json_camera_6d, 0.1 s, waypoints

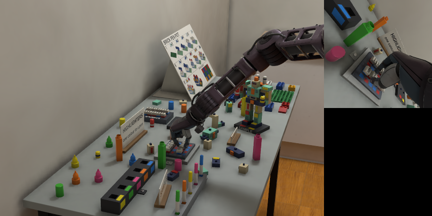R 65 122 1670, 10 81 58, -94 -13 33, 6, tips 13 25 104, 13 50 105, 5 38 54, -8 35 48, -19 35 44. Base. Camera 1519, 1 -94 -35
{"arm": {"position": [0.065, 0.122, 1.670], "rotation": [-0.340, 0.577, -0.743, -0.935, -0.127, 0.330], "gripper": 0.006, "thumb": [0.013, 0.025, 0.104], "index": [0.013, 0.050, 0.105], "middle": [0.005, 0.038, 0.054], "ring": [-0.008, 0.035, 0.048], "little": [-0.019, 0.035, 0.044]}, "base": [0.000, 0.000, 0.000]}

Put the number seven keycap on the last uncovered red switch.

{"arm": {"position": [0.064, 0.125, 1.672], "rotation": [-0.335, 0.585, -0.739, -0.938, -0.130, 0.322], "gripper": 0.000, "thumb": [0.013, 0.031, 0.103], "index": [0.014, 0.044, 0.104], "middle": [0.005, 0.038, 0.054], "ring": [-0.008, 0.036, 0.047], "little": [-0.018, 0.035, 0.043]}, "base": [0.000, 0.000, 0.000]}
